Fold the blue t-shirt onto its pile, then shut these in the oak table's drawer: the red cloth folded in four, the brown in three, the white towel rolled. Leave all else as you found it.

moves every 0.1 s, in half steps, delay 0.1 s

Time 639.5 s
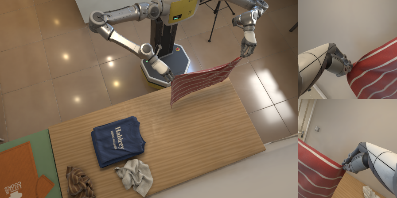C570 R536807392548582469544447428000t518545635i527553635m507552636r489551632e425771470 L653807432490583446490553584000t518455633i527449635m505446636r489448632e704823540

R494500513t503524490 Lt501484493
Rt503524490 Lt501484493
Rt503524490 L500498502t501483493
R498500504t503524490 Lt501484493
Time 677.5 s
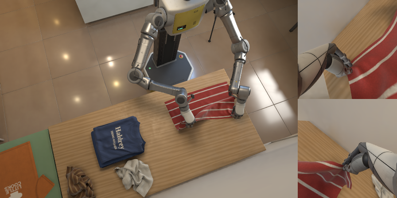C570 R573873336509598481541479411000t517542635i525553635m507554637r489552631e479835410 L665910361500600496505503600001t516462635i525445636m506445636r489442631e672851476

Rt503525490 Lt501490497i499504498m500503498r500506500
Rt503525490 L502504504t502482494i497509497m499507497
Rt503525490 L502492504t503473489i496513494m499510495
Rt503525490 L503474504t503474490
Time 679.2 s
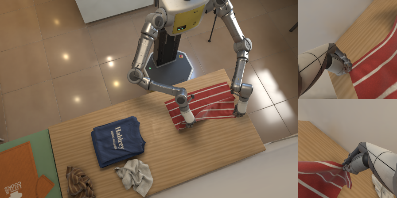C570 R573873335509598481541479411000t517542635i525553635m507554637r489552631e479835410 L666902362500600497505503600000t518455634i525445635m506446635r489445631e676849477

Rt503525490
Rt503525490
Rt503525490
Rt503525490
Rt503525490
Rt503525490
Rt503525490
Rt503525490
Rt503525490
Rt503525490
R500498500502500500500t503525490 L504490502500498500500e503488492
R503500492506500503500t503525490 L516470502502494500500
R506500487507500505500t503525490 L528452499502490500500
R506500485507500505500t503525490 L530448500502490500500
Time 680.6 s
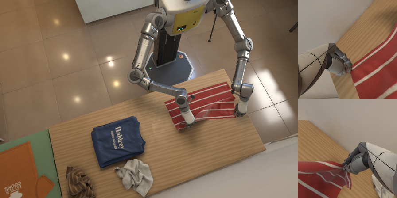C570 R573873334508598484542482411000t517542635i525553635m507554637r489552631e480834409 L668899362500600497503503600000t518455634i525445635m506446635r489445631e678847477

R506500485509500505500t503525490 L528448499504490500500
R504502484509500505500t503525490 L530446500504490500500
R504500484509500505500t503525490 L529448497504490500500
R504500486509500505500t503525490 L525454497504490500500
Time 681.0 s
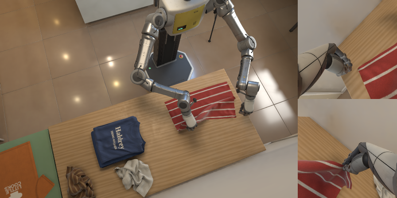C570 R574874331504599491542490410000t517543635i525554636m507554637r489552631e485831406 L674888361500600499495501600000t518455634i525445635m506446635r489445631e681841476

R506500487509500505500t503525490 L521462496504490500500t500497499
R506500487509500505500t503524490 L521462494504490500500i499502499
R504500486509500505500t503524490 L521462494504488498500
R504500486510500503500t503524490 L521462494504488498500
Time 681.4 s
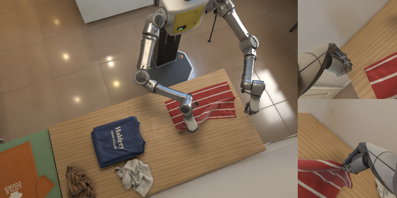C570 R575875327500600499542499409000t517543635i525554636m507554637r489552631e491828403 L680880360499600502487497599000t518455633i525445635m506446635r489445631e682836473

R503500490510500503500t503524490 L516468498504492500500
R502496496t503524490 L508480499502496500500
Rt503524490 L502494502
Rt503524490
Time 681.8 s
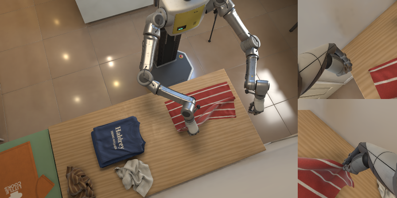C570 R576875325498600505542506410000t517543635i525554636m507554637r489552631e496826402 L683874359499600505481495598000t518455633i525444635m506446635r489445631e681831470

Rt503524490
Rt503524490
Rt503524490
R500498502t503524490
Rt503524490
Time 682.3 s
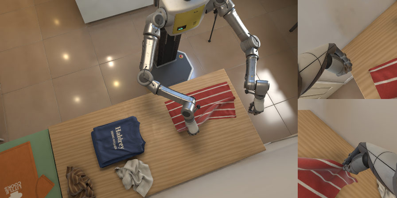C570 R576875325498600505542505410000t517543635i525554636m507554637r489552631e496826402 L683874359499600505481495598000t518455633i525444635m506446635r489445631e681831470

Rt503524490
Rt503524490
Rt503524490
Rt503524490
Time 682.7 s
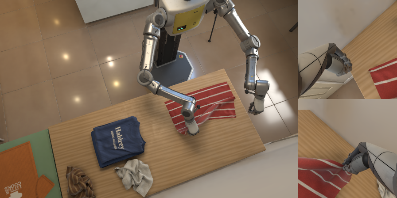C570 R576875325498600505542505410000t517543635i525554636m507554637r489552631e496826402 L683874359499600505481495598000t518455633i525444635m506446635r489445631e681831470

Rt503524490
Rt503524490
Rt503524490
Rt503524490
Rt503524490
Rt503524490
Rt503524490
Rt503524490
Rt503524490
Rt503524490 L491512507498502500500t500499499i500501500m500499500r500498500
Rt503524490 L474542513496506500500t499507500i501493501m500491501r500491501
Rt503524490 L461568520494510499500t497516501i501486502m500485502r500487500
Rt503524490 L457574521492510499500t497519501i500481500m500484500r500482500
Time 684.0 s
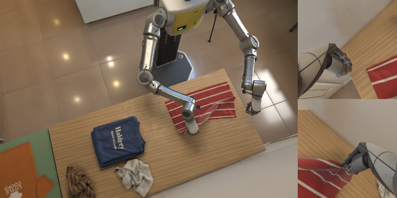C570 R576875325498600505542505410000t517543635i525554636m507554637r489552631e496826402 L679880360500600503484497599000t517458633i525441636m506442635r489440632e681835472

Rt503524490 L457574521492510499500i500485500m500487500r500488499
Rt503524490 L457574521492510499500i499492499m500491500r500492500e487546523
Rt503524490 L462576518494510499500m500495500r500497500
Rt503524490 L473580511t500499500
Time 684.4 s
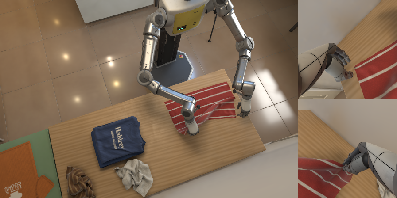C570 R576875325498600505542505410000t517543635i525554636m507554637r489552631e496826402 L670897364501600498492503600034t514475634i525424636m506425636r489425631e679846478

Rt503524490 L481570504498500502500t500499500
Rt503524490 L492542503
Rt503524490 L498516502
Rt503524490 L502510504
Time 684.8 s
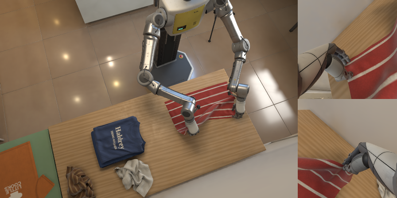C570 R576875325498600505542505410000t517543635i525554636m507554637r489552631e496826402 L667909364500600497493503600033t515474634i525424636m506424635r489424631e675853480

Rt503524490 L500508504
Rt503524490
Rt503524490 Lt500501500
Rt503524490 L500504502
Rt503524490 Lt500498500i500504499m500503500r500503500
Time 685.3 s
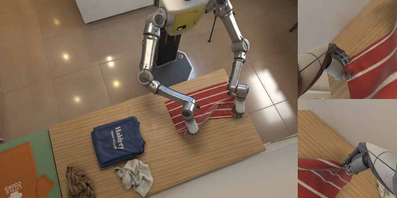C570 R576875325498600505542505410000t517543635i525554636m507554637r489552631e496826402 L667910364500600496493504600033t515474634i525424636m506424635r489424631e674854479

Rt503524490 Lt501496500i500506499m500505500r500505500
Rt503524490 Li500505500r500505500
Rt503524490 Li500504500m500505500r500505500
Rt503524490 Lt501496500i500503500m500505500r500505500
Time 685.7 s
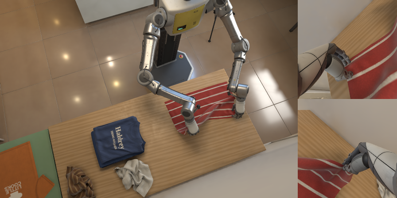C570 R576875325498600505542505410000t517543635i525554636m507554637r489552631e496826402 L667910364500600497493503600027t515472634i525429635m506429635r489429631e674854479

Rt503524490 Li500505500m500505500r500505500
Rt503524490 Lt501496500m500505500r500505500
Rt503524490 Lt501495500i500504500m500505500r500505500
Rt503524490 Lt501495500i500505500m500505500r500505500
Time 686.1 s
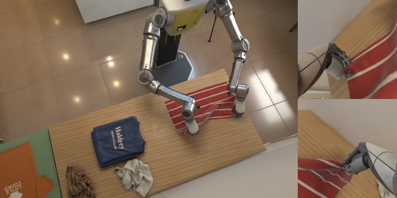C570 R576875325498600505542505410000t517543635i525554636m507554637r489552631e496826402 L667910364500600497493503600019t515471634i525434635m506436635r489436631e674854479

Rt503524490 Lt501494500i500505500m500505500r500505500
Rt503524490 Lt501494500i500505500m500505500r500505500
Rt503524490 Lt501494500i500505500m500505500r500505500
Rt503524490 Lt501493500i500505500m500505500r500505500
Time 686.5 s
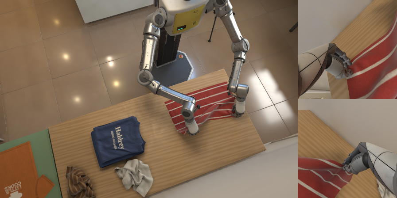C570 R576875325498600505542505410000t517543635i525554636m507554637r489552631e496826402 L667910364500600497493503600010t516467635i525439636m506441635r489441632e674854479

Rt503524490 Lt501493500i500506500m500505500r500506500
Rt503524490 Lt501493500i500506500m500505500r500505500
Rt503524490 Lt501492500i500506499m500505500
Rt503524490 Lt501492499
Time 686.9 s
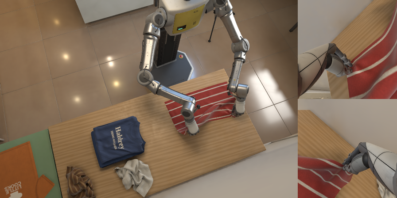C570 R576875325498600505542505410000t517543635i525554636m507554637r489552631e496826402 L667910364500600496493504600000t516462635i525445636m506447636r489448632e674854479

Rt503524490 Lt502491499
Rt503524490 Lt502490499
Rt503524490 Lt501488496i498505498m500503498
Rt503524490 Lt502480493i497510496m500505497
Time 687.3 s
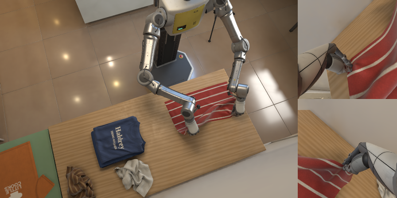C570 R576875325498600505542505410000t517543635i525554636m507554637r489552631e496826402 L667910364500600496493504600000t517457636i526447635m506448636r489448632e674854479

Rt503524490 Lt503475489i496513494m499507496
Rt503524490 Lt503476490
Rt503524490 L500504504t503476490
Rt503524490 Lt503477490
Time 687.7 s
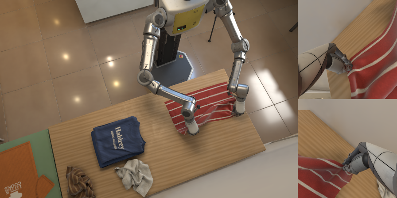C570 R576875325498600505542505410000t517543635i525554636m507554637r489552631e496826402 L667910364500600496493504600000t518454635i526447635m505450635r489449632e674854479

Rt503524490 Lt503477490
Rt503524490 L499504506t502477490
Rt503524490 Lt502478491
Rt503524490 Lt502478491
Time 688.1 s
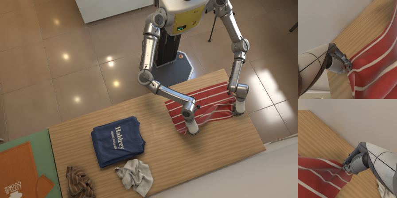C570 R576875325498600505542505410000t517543635i525554636m507554637r489552631e496826402 L667910365500600496493504600000t518453634i526446636m505451635r489449632e674854480

Rt503524490 Lt502478491
Rt503524490 Lt502478491
Rt503524490 Lt502478491
Rt503524490 L499504506t502478491
Rt503524490 Lt502478491
Rt503524490 Lt502478491
Rt503524490 Lt502478491
Rt503524490 L502496504t502478491
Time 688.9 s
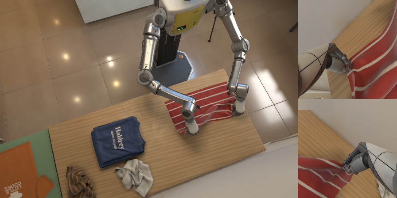C570 R576875325498600505542505410000t517543635i525554636m507554637r489552631e496826402 L667910365500600496493504600000t518453635i526446636m505451635r489449632e674854480

Rt503524490 L505478505t502479491
Rt503524490 L509460505t502479490
Rt503524490 L509454505t502479491
Rt503524490 L508462503t502480491
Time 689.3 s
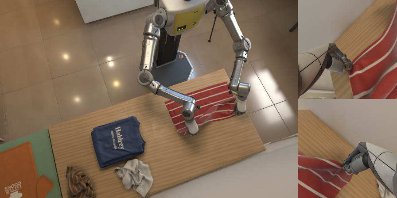C570 R576875325498600505542505410000t517543635i525554636m507554637r489552631e496826402 L668905365500600496492504600000t518452634i526445636m505452634r489449632e676853481

Rt503524490 L504480502t502480491
Rt503524490 Lt502480491
Rt503524490 Lt502480491
Rt503524490 Lt500502500i499500499m501493501r500496500
Rt503524490
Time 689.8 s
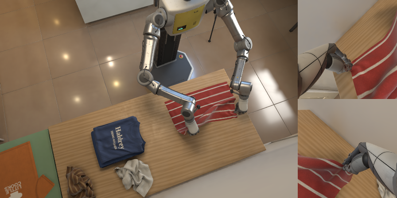C570 R576875325498600505542505410000t517543635i525554636m507554637r489552631e496826402 L669902365500600496493504600000t518452634i526445636m505453634r489448632e678851481

Rt503524490
Rt503524490 Lt501488496i497509497m500499500
Rt503524490 Lt501491497i498508497
Rt503524490 L506492503t500498499i499505498m500498501
Rt503524490 L516482500t500501500i499504499m500497502
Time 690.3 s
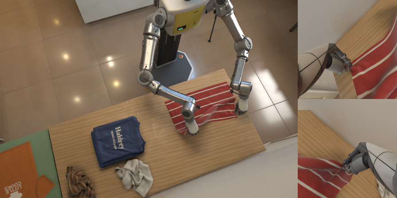C570 R576875325498600505542505410000t517543635i525554636m507554637r489552631e496826402 L669902365500600496493504600000t518451634i526443636m506449633r489445632e678851481

Rt503524490 L522474499
Rt503524490 L524472499t500499499i499504499
Rt503524490 L518478502t500499499
Rt503524490 L508490503i499503499
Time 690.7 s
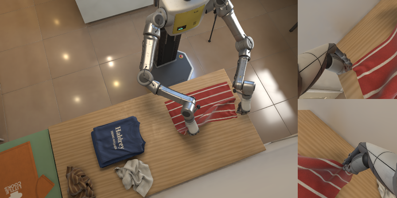C570 R576875325498600505542505410000t517543635i525554636m507554637r489552631e496826402 L673897365500600496493504600000t518453634i526443636m506448634r489445632e680848480

Rt503524490 Li499503499m500498501
Rt503524490
Rt503524490
Rt503524490 L496500503t500501500i500500499m500495501r500497500
Rt503524490 L492506503500496500500t498513501i502487502m501487502r500487501
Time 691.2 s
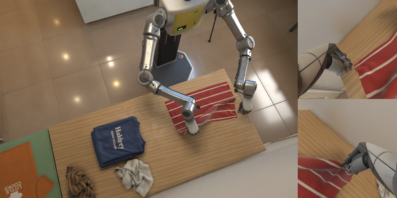C570 R576875325498600505542505410000t517543635i525554636m507554637r489552631e496826402 L674896365500600496493504600000t518453633i526443636m506448634r489445632e681847480

Rt503524490 L488512503500492500500t496524501i502477501m501475503r500475501
Rt503524490 L485512504500492500500t495528500i500476500m500476501r500480500
Rt503524490 L485512504500492500500t497519499i499483499m500485499r500490499
Rt503524490 L483512504500492500500i498492498m500490498r500492499
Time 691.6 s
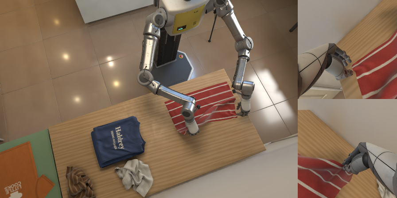C570 R576875325498600505542505410000t517543635i525554636m507554637r489552631e496826402 L672899365500600497488503599033t515474635i527424637m506426637r489423632e679850480

Rt503524490 L486516502i499497499m500495499
Rt503524490 L490524503
Rt503524490 L492530503t500500501i499500500
Rt503524490 L490530503t500499501e487506494
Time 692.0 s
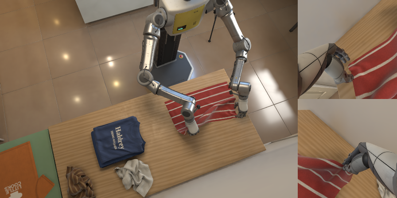C570 R576875325498600505542505410000t517543635i525554636m507554637r489552631e496826402 L669903365500600497485503599050t513483633i525416635m506416635r488416632e676852480

Rt503524490 L492524503
Rt503524490 L498518504
Rt503524490 L500512504
Rt503524490 L500510502
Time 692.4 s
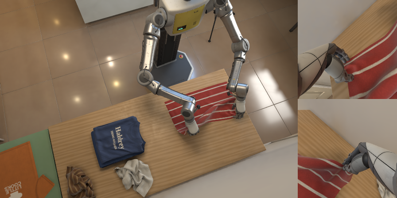C570 R576875325498600505542505410000t517543635i525554636m507554637r489552631e496826402 L667909365500600497485503599050t513482634i525416635m506416635r488416632e674854480

Rt503524490 L500508502
Rt503524490
Rt503524490
Rt503524490
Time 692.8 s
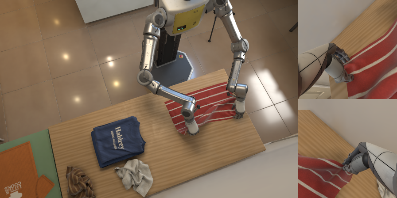C570 R576875325498600505542505410000t517543635i525554636m507554637r489552631e496826402 L667910365500600497485503599050t513482634i525416635m506416635r488415632e673855480

Rt503524490 Lt501496500i500504500m500503500r500504500
Rt503524490 Lt501495500i500505500m500505500r500505500
Rt503524490 Li500505500r500505500
Rt503524490 Lt501495500i500505500m500505500r500506500
Rt503524490 Lt501495500i500505500m500505500r500505500
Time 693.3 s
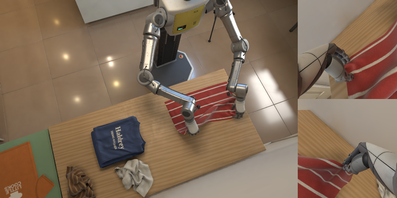C570 R576875325498600505542505410000t517543635i525554636m507554637r489552631e496826402 L667910365500600497485503599042t514480634i525421635m506421635r489420632e673854480

Rt503524490 Li500505500m500505500r500506500
Rt503524490 Lt501495500i500505500m500505500r500506500
Rt503524490 L500502502498498500500t501495500i500505500m500505500r500506500
Rt503524490 Lt501494500i500505500m500505500r500506500
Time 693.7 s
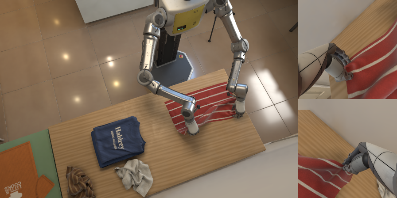C570 R576875325498600505542505410000t517543635i525554636m507554637r489552631e496826402 L667910365500600497485503599033t514476634i525427636m506427635r489428632e673854480

Rt503524490 Lt501494500i500505500m500505500r500506500
Rt503524490 Lt501494500i500505500m500505500r500506500
Rt503524490 Lt501494500i500506500m500505500r500506500
Rt503524490 Lt501494500i500506500m500505500r500506500
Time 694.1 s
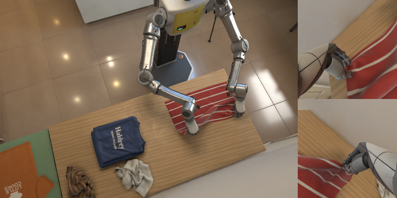C570 R576875325498600505542505410000t517543635i525554636m507554637r489552631e496826402 L667910365501600497484503599020t515471635i525434636m506434635r489436632e673855480

Rt503524490 Lt501493500i500506500m500505500r500506500
Rt503524490 Lt501493500i500506500m500505500r500506500
Rt503524490 Lt501493500i500506500m500505500r500506500
Rt503524490 Lt501493500i500507500m500505500r500506500
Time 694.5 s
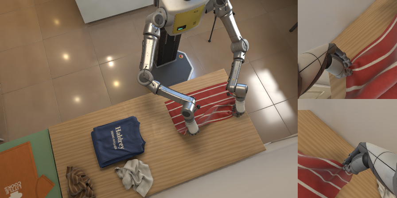C570 R576875325498600505542505410000t517543635i525554636m507554637r489552631e496826402 L667910365501600497484503599009t516465635i525440636m506439635r489443632e673855480

Rt503524490 Lt501493499i500507499m500505500r500505499
Rt503524490 Lt501495499i500507498m500506499
Rt503524490 Lt501496499m500507499
Rt503524490 Lt501491498i499504499m500503499
Rt503524490 Lt502482495i498507497m500504497
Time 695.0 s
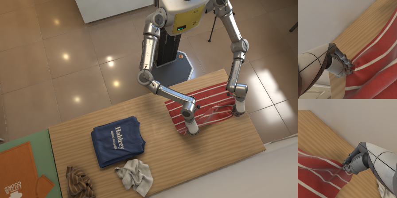C570 R576875325498600505542505410000t517543635i525554636m507554637r489552631e496826402 L667910365501600496484504599004t516465636i526446636m506444637r489448631e673855480

Rt503524490 Lt503474491i496511495m500506496
Rt503524490 Lt503473490i496513495m500508496
Rt503524490 Lt503475491
Rt503524490 Lt503476490
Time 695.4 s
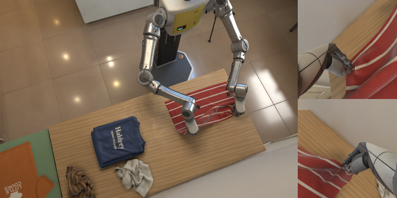C570 R576875325498600505542505410000t517543635i525554636m507554637r489552631e496826402 L667910365501600496484504599000t517461635i524446636m507443636r489448631e673855480

Rt503524490 Lt503475490
Rt503524490 Lt503475490
Rt503524490 Lt503475490
Rt503524490 Lt503475490
Rt503524490 Lt503475490
Rt503524490 Lt503475490
Rt503524490 Lt503475490
Rt503524490 Lt503475490
Rt503524490 Lt503475490
Rt503524490 Lt503475490
Rt503524490 Lt503475490
Rt503524490 Lt503475490
Rt503524490 Lt503475490
Rt503524490 Lt503475490
Rt503524490 Lt503475490
Rt503524490 Lt503475490
Rt503524490 Lt503475490
Rt503524490 Lt503475490
Rt503524490 Lt503475490
Rt503524490 Lt503475490
Rt503524490 Lt503475490
Rt503524490 Lt503475490
Rt503524490 Lt503475490
Rt503524490 L505494505502500500500t503475490
Rt503524490 L514472504504498500500t503475490
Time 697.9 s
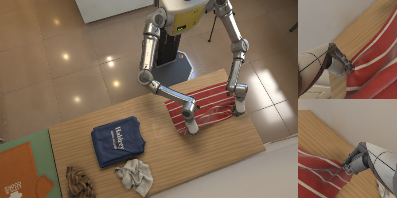C570 R576875325498600505542505410000t517543635i525554636m507554637r489552631e496826402 L667910365500600496484504599000t517461635i524447635m507443636r489448631e673855480

Rt503524490 L520452500504496500500t503475490
Rt503524490 L522442501504496500500t503475490i498513494
Rt503524490 L522442503504496500500t503475490
Rt503524490 L522442501506496501500t503475491
